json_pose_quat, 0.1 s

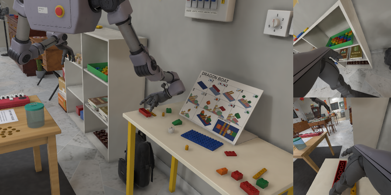R 379 -263 47, -57 42 -71, 66 75 -7, 71, tips 15 -12 123, 26 105 124, 5 44 74, -11 40 66, -27 38 59. L 487 386 219, 0 0 -100, -100 0 0, 96, tips 15 12 123, 26 -105 124, 5 -106 125, -16 -106 122, -40 -102 103. Base. Camera -988 -809 647, 87 35 -34, 39 -92 5
{"right": {"position": [0.379, -0.263, 0.047], "rotation": [0.368, -0.337, -0.860, -0.101], "gripper": 0.071, "thumb": [0.015, -0.012, 0.123], "index": [0.026, 0.105, 0.124], "middle": [0.005, 0.044, 0.074], "ring": [-0.011, 0.040, 0.066], "little": [-0.027, 0.038, 0.059]}, "left": {"position": [0.487, 0.386, 0.219], "rotation": [0.000, -0.707, 0.707, 0.000], "gripper": 0.096, "thumb": [0.015, 0.012, 0.123], "index": [0.026, -0.105, 0.124], "middle": [0.005, -0.106, 0.125], "ring": [-0.016, -0.106, 0.122], "little": [-0.040, -0.102, 0.103]}, "base": [0.000, 0.000, 0.000]}

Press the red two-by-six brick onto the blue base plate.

{"right": {"position": [0.380, -0.263, 0.040], "gripper": 0.065, "thumb": [0.015, -0.005, 0.124], "index": [0.025, 0.098, 0.125]}}
